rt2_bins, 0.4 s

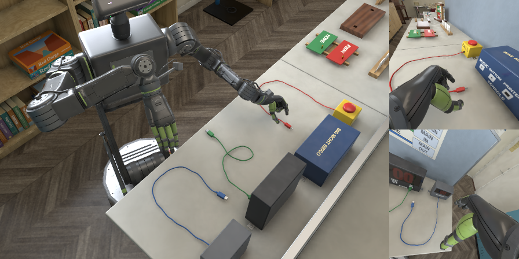R 427 -10 389, 0 0 -100, 100 0 0, 96, tips 15 -12 123, 21 106 124, 4 106 125, -13 107 122, -28 104 102. L 343 568 60, 61 20 -77, 32 -95 0, 34, tips 15 -13 124, 15 -81 125, 6 -43 74, -10 -41 65, -22 -39 59. Base. Camera 1073 -243 1279, -54 28 -79, 45 89 0

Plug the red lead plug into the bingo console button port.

0 128 128 128 128 128 128 0 128 128 128 128 128 128 128 128 128 128 128 128 128 128 128 123 134 125 127 128 128 167 128 128 128 128 128 128 128 128 128 128 128 128 128 128 128 128 128 128
